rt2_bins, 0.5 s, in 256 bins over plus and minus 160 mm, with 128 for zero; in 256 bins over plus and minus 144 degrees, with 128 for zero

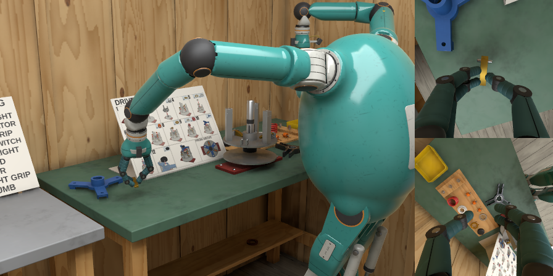R 400 -345 313, -1 0 -100, -80 60 0, 37, tips 0 -27 145, 12 26 147, -12 27 147. L 447 503 67, 21 -10 -97, -47 -88 -1, 6, tips 0 11 144, 12 -12 145, -12 -13 145. Base. Camera -708 1471 604, 64 -72 -26, -75 -66 -1

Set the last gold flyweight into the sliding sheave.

0 128 128 128 128 128 128 180 128 128 128 128 128 128 128 128 128 115 45 153 131 133 156 255 128 128 128 128 128 128 128 128 128 128 128 128
